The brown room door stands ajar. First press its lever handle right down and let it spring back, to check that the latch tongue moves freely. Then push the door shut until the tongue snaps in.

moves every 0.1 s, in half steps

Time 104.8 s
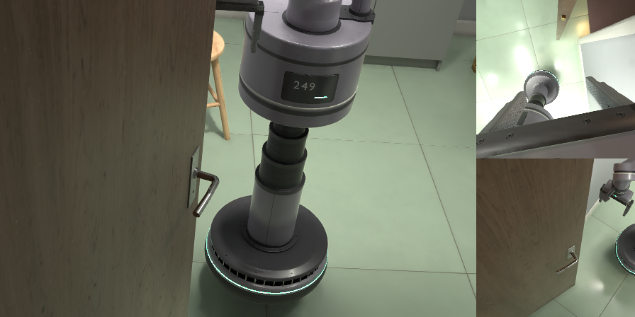C539 R516710603500600500400500493110e558608662

R500500500500500500460
R500502500499500503460
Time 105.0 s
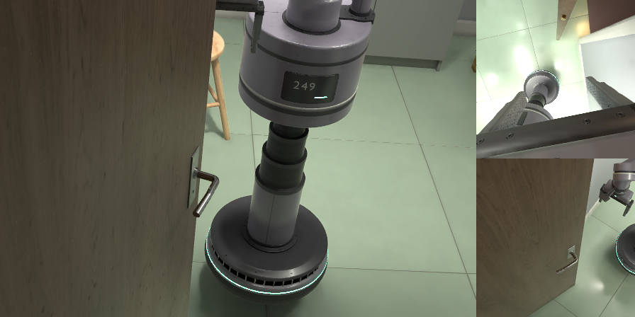C539 R516710603500600500400500493110e558608662

R501504497500498504460
R506510493499496509460
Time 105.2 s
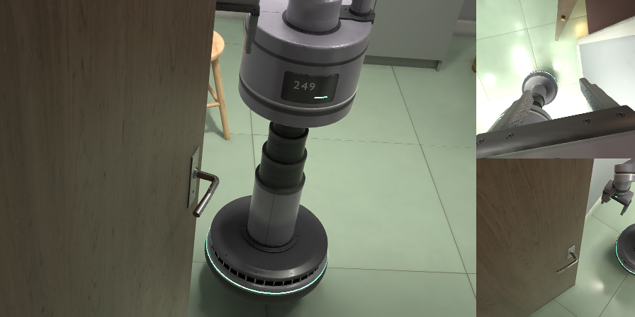C539 R517711603497600500400497492076e559608662

R507516486500496515460
R509520475498494522460
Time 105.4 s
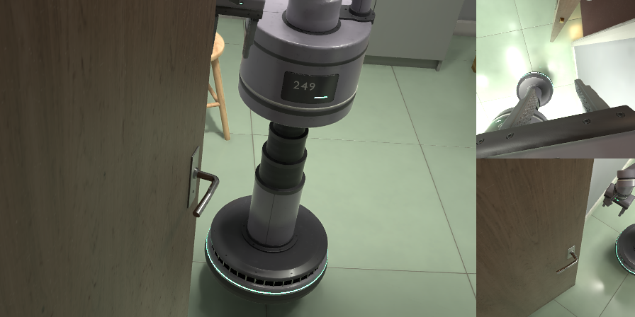C539 R517713601491600500401491491067e560608662

R512526460498492527460
R512532441498492531460
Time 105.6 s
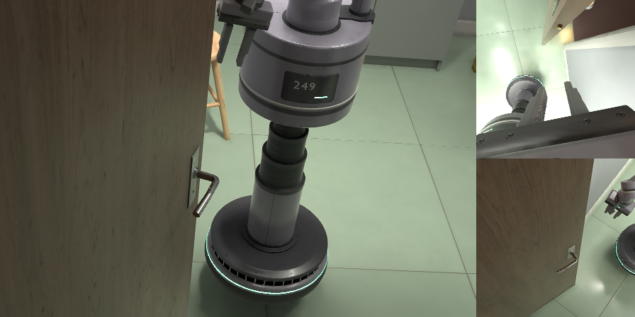C539 R519716596480598499403480488030e561608660

R511536424497492534466
R512538410496490532500
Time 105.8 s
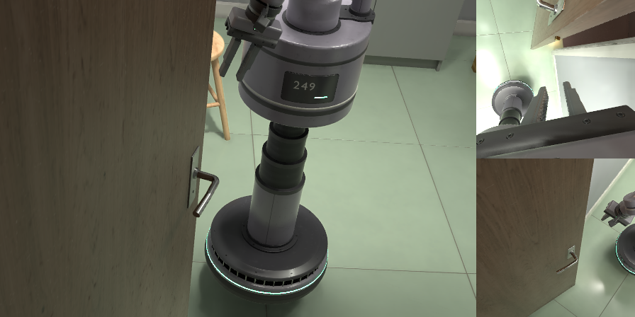C539 R520720587468595497407468485022e563610653

R509536403496490532500
R505534398496490532500
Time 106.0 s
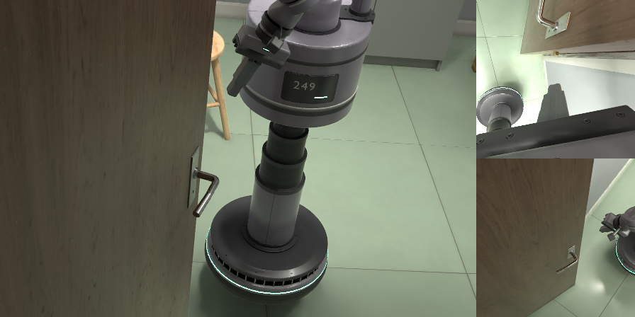C539 R521724576457590496412457482000e564614644

R502534395495490530500
R496534398495490530500
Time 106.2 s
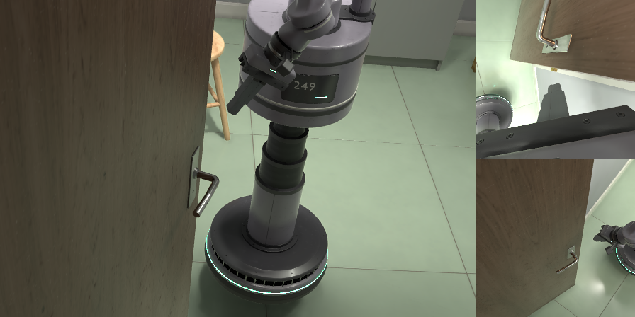C539 R521728565447585493418447479000e566620634

R492534397495492530500
R487534397495492530500
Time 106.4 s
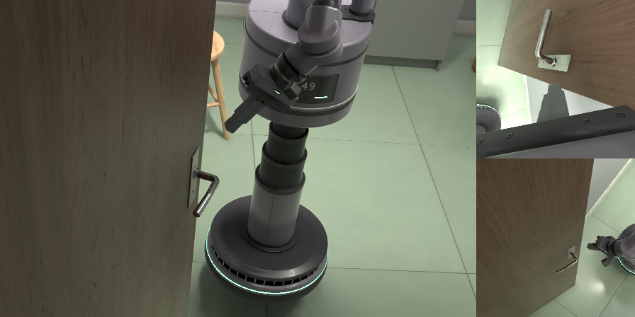C539 R520732554439579491424439478000e567627625

R483534397495490530500
R477534399495490530500
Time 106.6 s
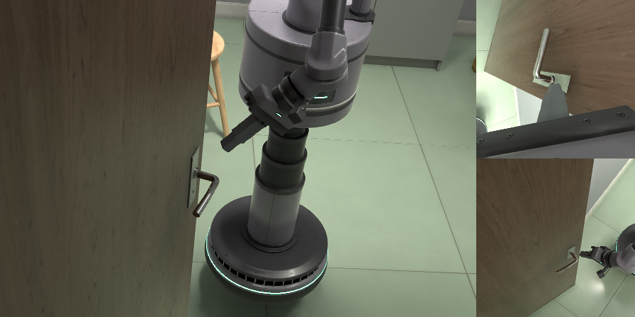C539 R518735542431571489432431476000e569637616

R469534400494490533500
R461534408495488535500
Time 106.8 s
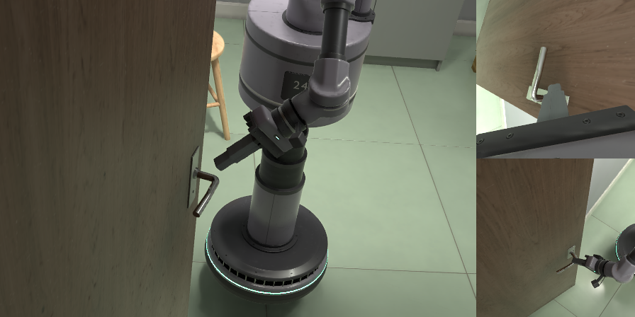C539 R515739532423563485442423474000e570648609

R455532417497488534500
R453526435495490530500
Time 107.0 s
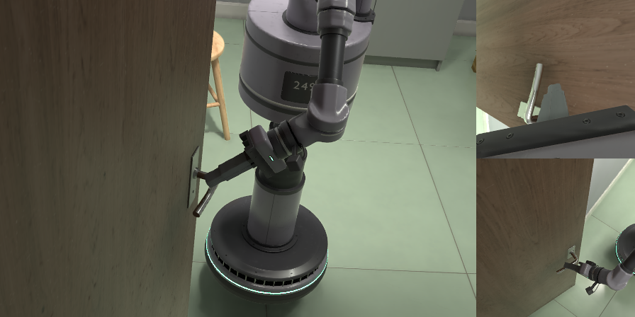C539 R510743523417553482452417473000e570660603

R455522454495492524500
R464514470496494517500
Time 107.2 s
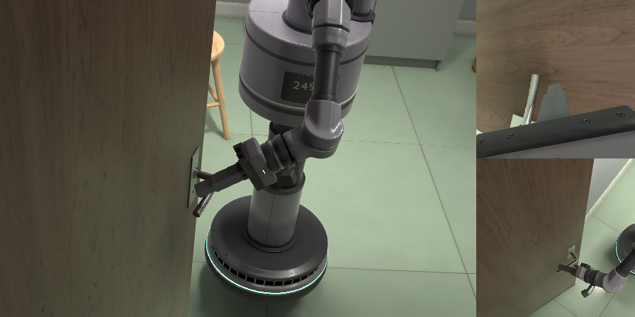C539 R505745519414547480459413473000e569669601

R473510481497496514500
R484506492
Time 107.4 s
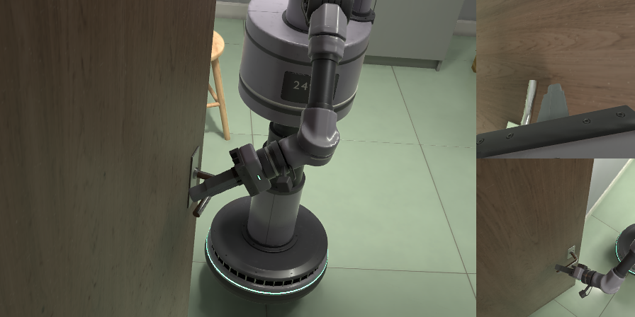C539 R503746517412543479463411473000e568674600

R492502497500498504500
hold
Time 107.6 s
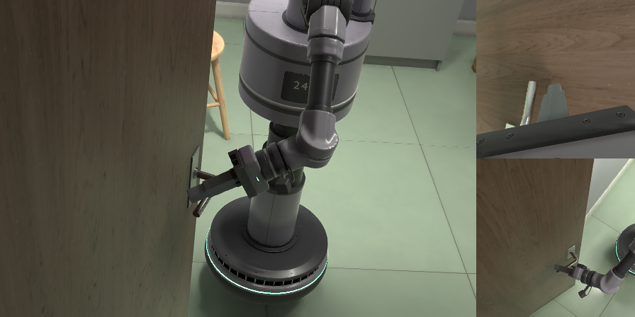C539 R503746517412542478464411473000e568675599

hold
hold
R497506499
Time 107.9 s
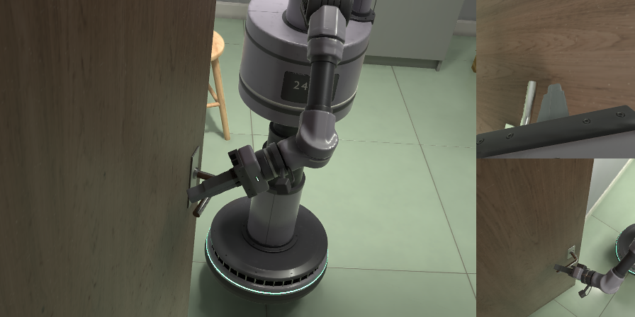C539 R503746517412542478464411473000e568675599

R495512498
R494522496
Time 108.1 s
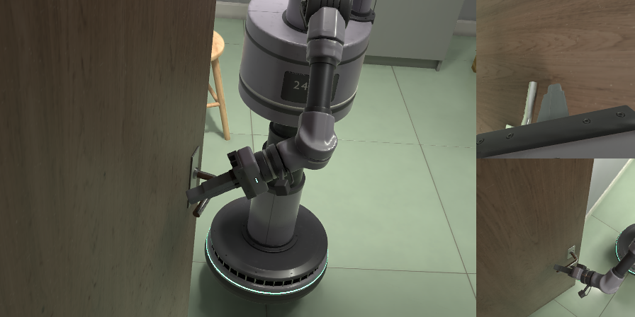C539 R502747517412542478464411473000e567676599

R497532497
R498536496
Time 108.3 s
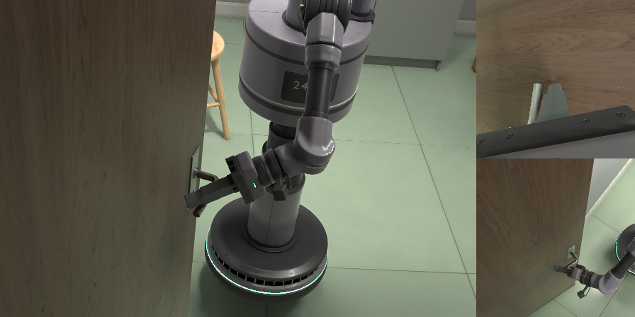C539 R502750517412542478464411473000e567679599

R499540498
R501546502499498498500
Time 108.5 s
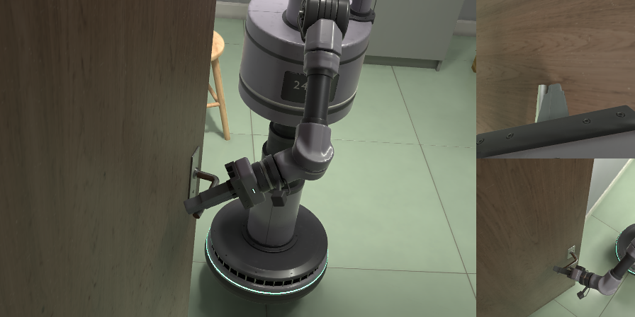C539 R502754516412542478464411473000e567683598

R500552504
R502556510
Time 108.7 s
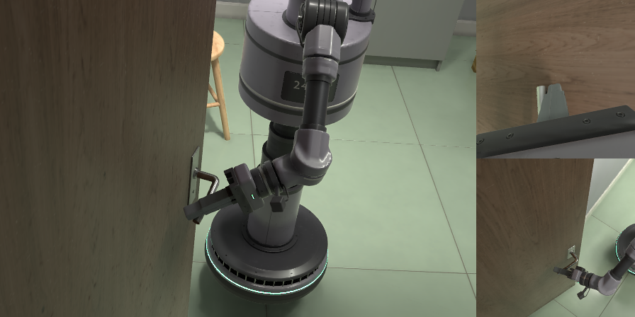C539 R502759517412542477464411473000e567686598

R504554514
R505550517
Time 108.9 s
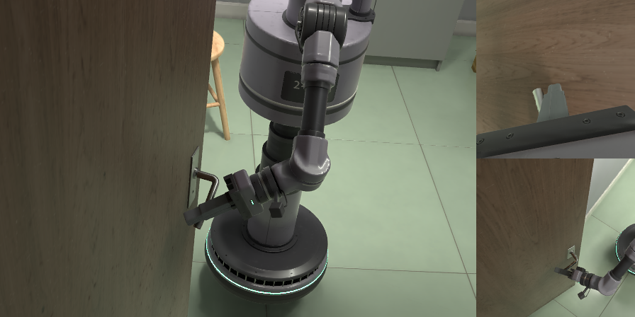C539 R502763518412542478464411473000e567689598

R505546517
R504538516
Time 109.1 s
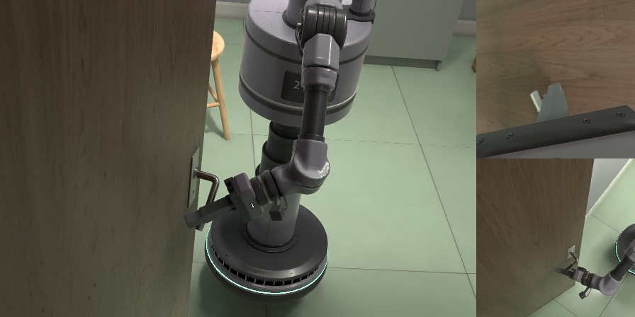C539 R503767520412542477464411473000e567690598

R503530512
R501530513
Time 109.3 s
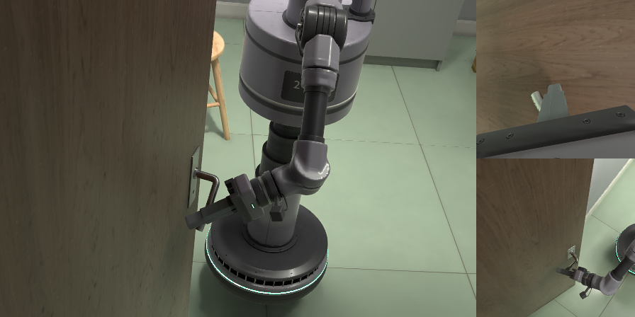C539 R503767520412542477464411473000e567690598

R501528513
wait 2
R499520509
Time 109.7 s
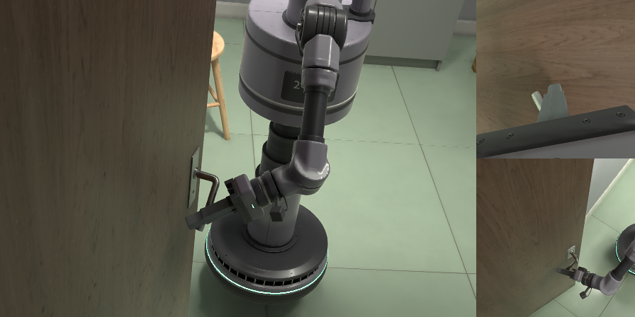C539 R503767520413543477464411473000e567690598

R500510504
R497490497
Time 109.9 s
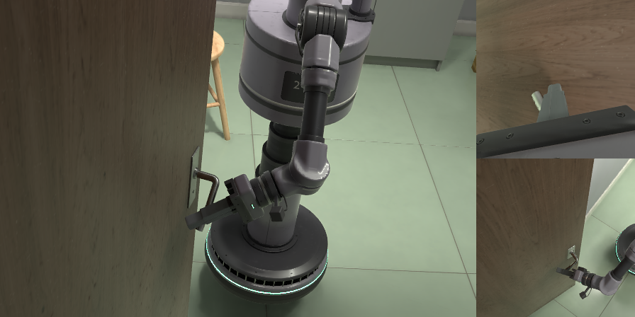C539 R503767520413543477463411472000e567690598

R494470492
R494454492
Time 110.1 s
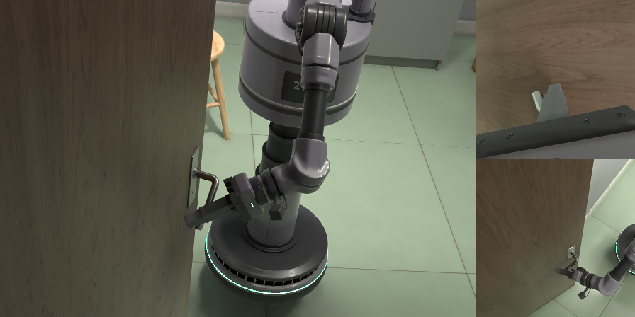C539 R502764518413543477464411472000e567688598

R498448494
R501454497
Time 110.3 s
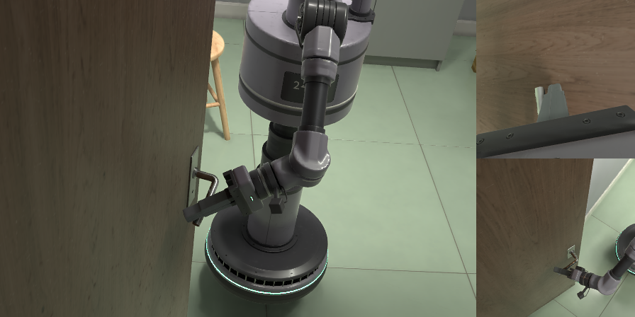C539 R502758517412543477464411473000e567684598

R502460499
R499466503
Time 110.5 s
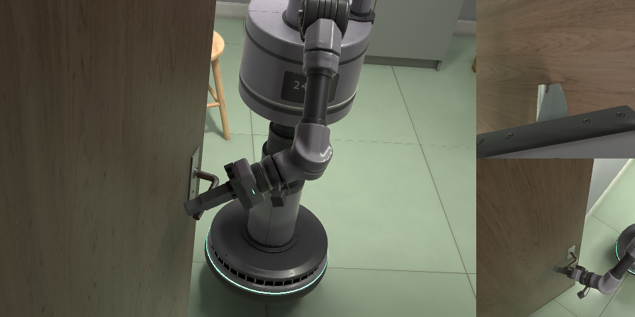C539 R502753516412543477464411473000e567681599

R498466505
R495468509
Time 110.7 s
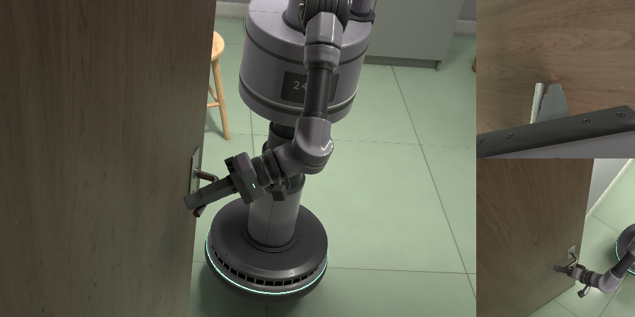C539 R501750517412543477464411473000e567677599

R493472514
R490482517
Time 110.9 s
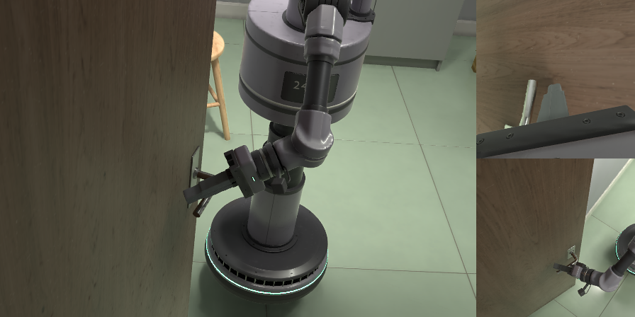C539 R501746518412543477464411473000e566673600

R489490515
hold
